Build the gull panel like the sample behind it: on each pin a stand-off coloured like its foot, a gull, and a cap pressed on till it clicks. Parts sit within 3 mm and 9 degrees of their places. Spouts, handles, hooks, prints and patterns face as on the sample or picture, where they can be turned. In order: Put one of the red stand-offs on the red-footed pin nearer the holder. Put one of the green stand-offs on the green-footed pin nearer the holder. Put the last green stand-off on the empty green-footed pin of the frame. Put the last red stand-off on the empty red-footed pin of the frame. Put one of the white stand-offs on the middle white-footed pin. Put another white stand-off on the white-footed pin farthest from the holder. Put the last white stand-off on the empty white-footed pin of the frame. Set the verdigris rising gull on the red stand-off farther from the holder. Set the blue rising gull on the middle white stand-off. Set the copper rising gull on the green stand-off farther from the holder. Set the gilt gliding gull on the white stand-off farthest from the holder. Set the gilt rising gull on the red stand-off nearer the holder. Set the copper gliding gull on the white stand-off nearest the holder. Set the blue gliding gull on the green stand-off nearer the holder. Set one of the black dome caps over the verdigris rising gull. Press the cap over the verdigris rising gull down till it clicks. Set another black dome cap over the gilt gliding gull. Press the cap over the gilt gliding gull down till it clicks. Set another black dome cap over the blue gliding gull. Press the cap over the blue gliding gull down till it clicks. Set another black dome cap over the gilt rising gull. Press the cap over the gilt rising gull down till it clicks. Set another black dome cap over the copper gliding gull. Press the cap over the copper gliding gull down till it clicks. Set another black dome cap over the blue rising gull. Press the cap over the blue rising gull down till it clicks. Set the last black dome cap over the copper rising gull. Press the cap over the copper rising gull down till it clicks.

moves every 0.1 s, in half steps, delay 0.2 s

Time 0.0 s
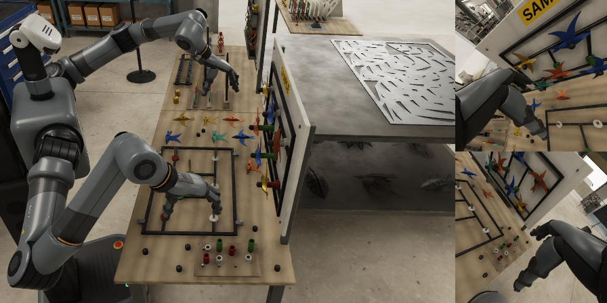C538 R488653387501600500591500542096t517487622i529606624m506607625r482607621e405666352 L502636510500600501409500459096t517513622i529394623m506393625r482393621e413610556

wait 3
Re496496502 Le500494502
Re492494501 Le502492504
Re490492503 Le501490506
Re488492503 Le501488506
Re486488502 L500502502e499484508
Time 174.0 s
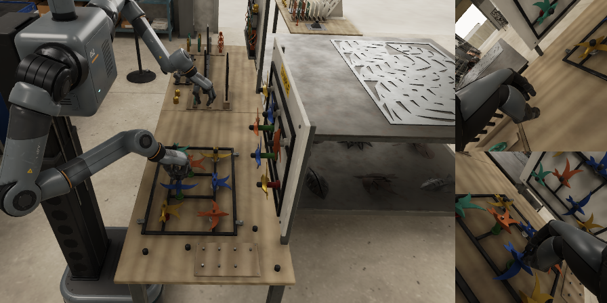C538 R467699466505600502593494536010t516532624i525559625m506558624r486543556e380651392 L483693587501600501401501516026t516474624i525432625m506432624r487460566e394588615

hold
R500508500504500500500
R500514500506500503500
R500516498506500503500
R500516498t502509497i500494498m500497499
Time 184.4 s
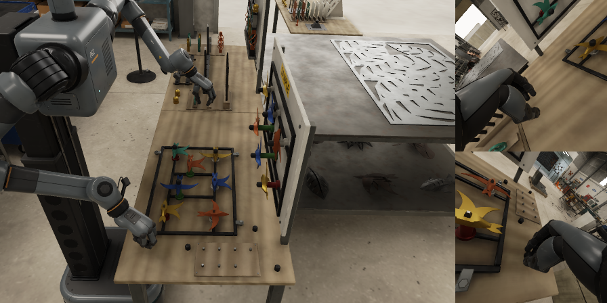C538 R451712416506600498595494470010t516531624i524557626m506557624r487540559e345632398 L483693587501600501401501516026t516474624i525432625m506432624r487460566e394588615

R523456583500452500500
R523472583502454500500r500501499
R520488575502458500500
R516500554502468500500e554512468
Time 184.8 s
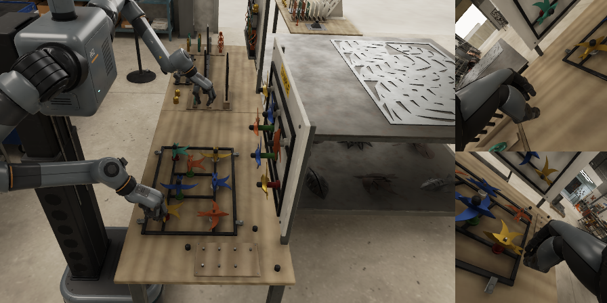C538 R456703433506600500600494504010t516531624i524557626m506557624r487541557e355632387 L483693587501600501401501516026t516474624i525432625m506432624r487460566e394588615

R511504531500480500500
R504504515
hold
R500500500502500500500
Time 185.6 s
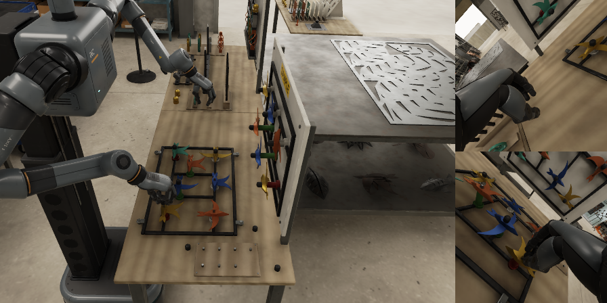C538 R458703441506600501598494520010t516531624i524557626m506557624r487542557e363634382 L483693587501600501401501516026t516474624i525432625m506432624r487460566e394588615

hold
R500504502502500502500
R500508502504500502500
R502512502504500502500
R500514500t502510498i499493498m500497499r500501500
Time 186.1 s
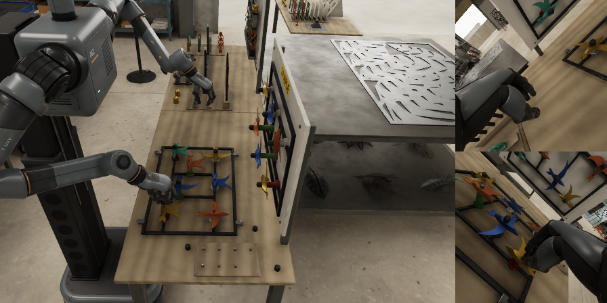C538 R458704442505600502598495520010t516531624i524557626m506557624r487542557e363634382 L483693587501600501401501516026t516474624i525432625m506432624r487460566e394588615

R500514500t501503499i500498499m500499499
R500512500t500499500i500501500m500501500r500499500
R500508500t500499500i500501500r500499500
Rt500499500i500502500m500502500
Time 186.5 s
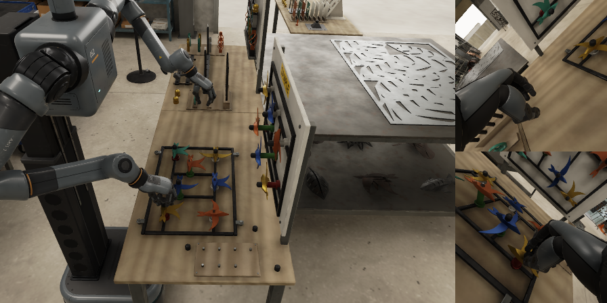C538 R458707442504600503598495520012t516530624i524558626m506557624r486543557e364636383 L483693587501600501401501516026t516474624i525432625m506432624r487460566e394588615

Rt500498500i500502500m500503500
Rt500495500i501507500m500507500r500500502
Rt501497499i501507499r500499505
Rt501500500i500505499r500498506
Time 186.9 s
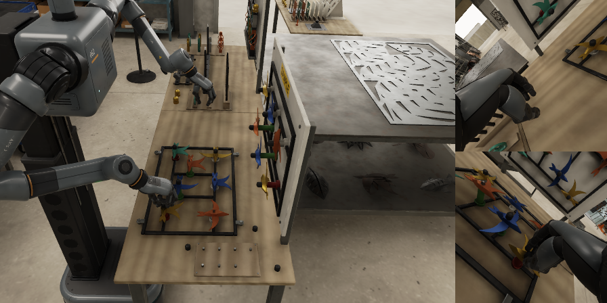C538 R458708442504600503598495520016t516528624i525560626m506560624r487542557e363636383 L483693587501600501401501516026t516474624i525432625m506432624r487460566e394588615

R500498500t501503500i500501499r500499506
R500486500r500500505
R500474500t500504500i500497500m500497500r500500504
R500478500498500500500t500506500i500495500m500495500
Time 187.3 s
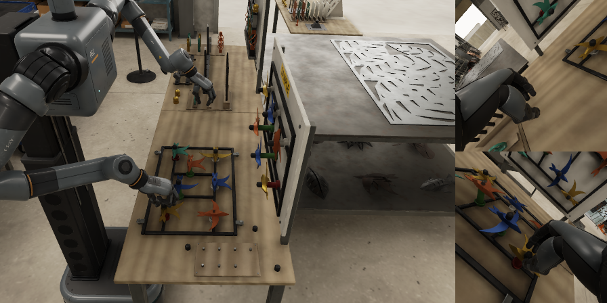C538 R458707442504600503598495520022t517527624i525566625m506565625r487540564e363635383 L483693587501600501401501516026t516474624i525432625m506432624r487460566e394588615

R500490498496500498500t500506500i500495500m500495500
Rt500506500i499494500m500495500
Rt500506500i499495500m500495500
R502504500t500506500i499494500m500495500
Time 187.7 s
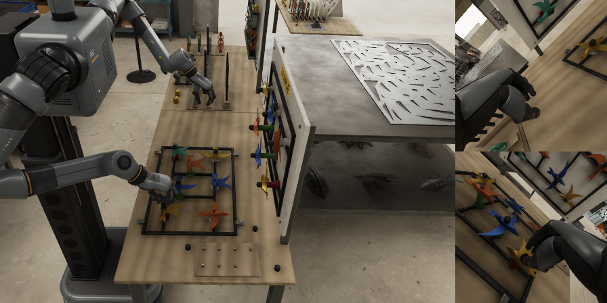C538 R458703442505600502598494520010t517534624i525560625m506560625r487540567e363634382 L483693587501600501401501516026t516474624i525432625m506432624r487460566e394588615

R502510500t500506500i499494500m500495500
R500516500t500505500i499494500m500495500
R498520500t500504499i500497499m500498499
R498524500t501508497i500496498m500497498r500501498
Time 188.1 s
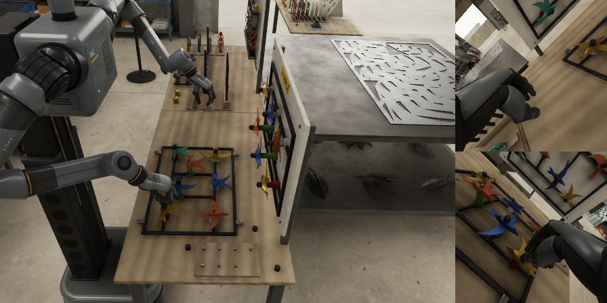C538 R458705442505600502598494520000t517540624i524554625m506555625r487540567e363635383 L483693587501600501401501516026t516474624i525432625m506432624r487460566e394588615

R500528498r500500497
R500528498
R500524498m500497499r500500498
R500512498t502503499i500502500m500500499
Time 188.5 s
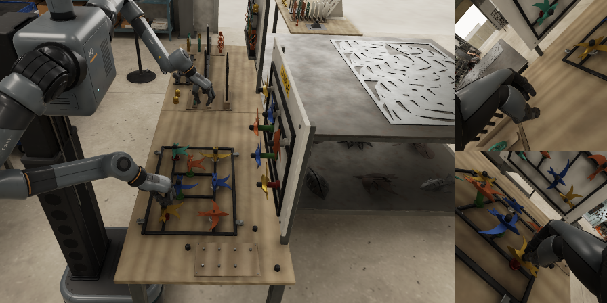C538 R458705442506600502598493520000t516540624i524552624m506554624r487540565e363636384 L482693587501600501401501516026t516474624i525432625m506432624r487460566e394588615

R500500498t501496500i501508501m500506501r500500502
R502494500t501490500i501512501m500509500r500500503
R502494500t501488500i501510500r500500503
Rt500490500m500505500
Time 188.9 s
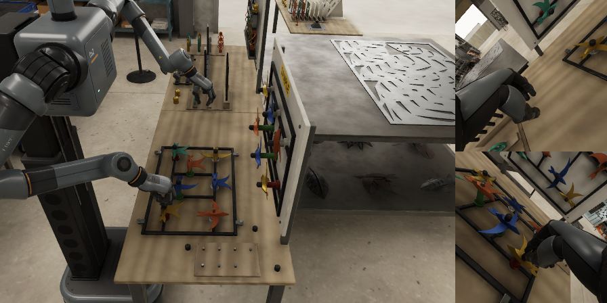C538 R458705442505600502598495520005t517537623i525558625m506559624r487540565e363635383 L483693587501600501401501516026t516474624i525432625m506432624r487460566e394588615

R498502500t500496500
R500514500
R500522500t500504500i500498500m500498500
R498518498t500505500i500496500m500495500 L502500500
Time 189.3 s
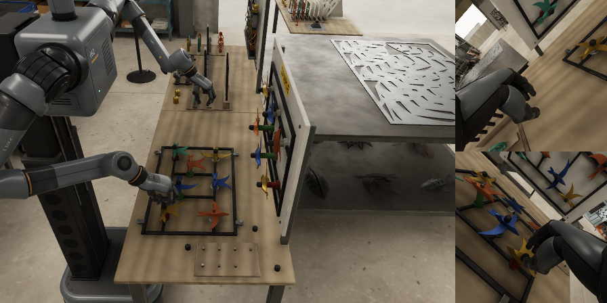C538 R458706442505600502598494520019t517529623i525564624m506564624r487540566e363636384 L483693587501600501401501516026t516474624i525432625m506432624r487460566e394588615

R498510496t500500501e502498498
R500504498t500499500i500496500m500495500e504498496
Ri500501500m500495500e502500498
Rm500495500 L500500500
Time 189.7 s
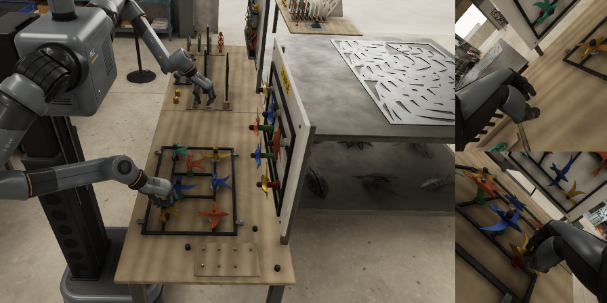C538 R458708441505600502598494520014t517530624i525561624m506559624r487540566e363636384 L483693587501600501401501516026t516474624i525432625m506432624r487460566e394588615

Rt500503500i500499500m500500499
Rt501507499i500497500m500499499r500500499
Rr500500497
R500498500i500497499m500498499
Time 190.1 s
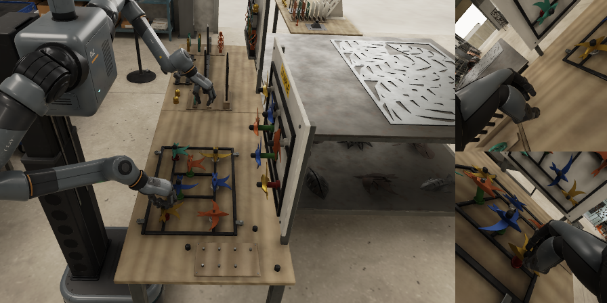C538 R458708441505600502598494520013t517530624i525561625m506557625r487540566e363636384 L483693587501600501401501516026t516474624i525432625m506432624r487460566e394588615

R500496500i500496499m500497499r500500497
Rt500507498m500497498r500500497
hold
Rt500508497i500495498m500497498r500500497
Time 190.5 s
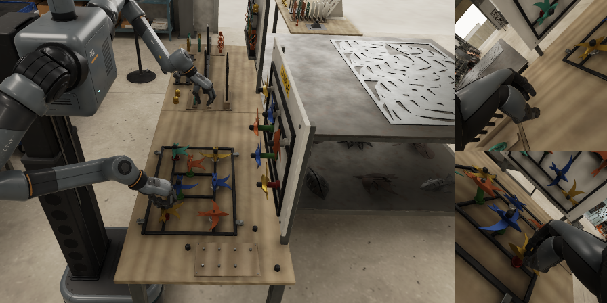C538 R458708441505600502598495520011t517531624i525560625m506557624r487540563e363636384 L483693587501600501401501516026t516474624i525432625m506432624r487460566e394588615

Rt501509497r500500497
Rt501507498m500497499r500500498
R500500500t500502500i500499500m500499500r500500501
Rt500499500i500501500m500501500r500500502
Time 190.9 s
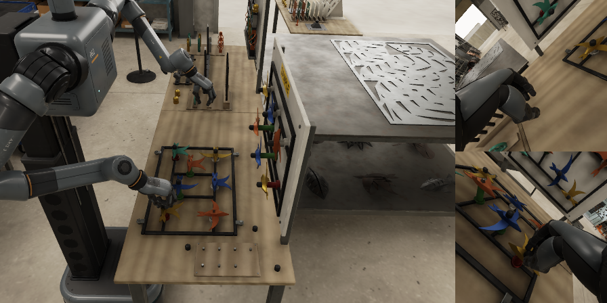C538 R458708441505600502598494520010t517532623i525560625m506556624r487540559e363636384 L483693587501600501401501516026t516474624i525432625m506432624r487460566e394588615

R500500500t500499500i500502500m500502500
Rt500498500i500502500m500503500
Rt500498500i500503500m500503500
R500498500t500494500i501506500m500507500r500500501
R500486500t500495500m500508500r500500503
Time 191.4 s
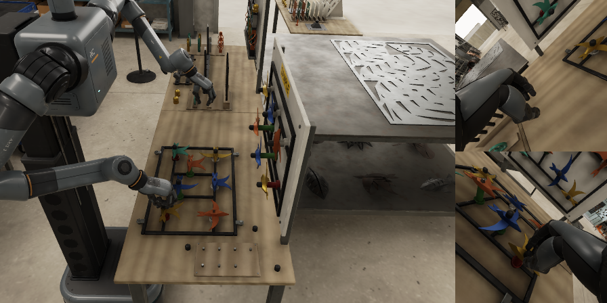C538 R458708441505600502598494520015t516529624i525563625m506559624r487541561e363636384 L483693587501600501401501516026t516474624i525432625m506432624r487460566e394588615

R502472498t500498500r500500504
R517458490m500504501r500500504
R539452478500498500500
R564458465500496500500
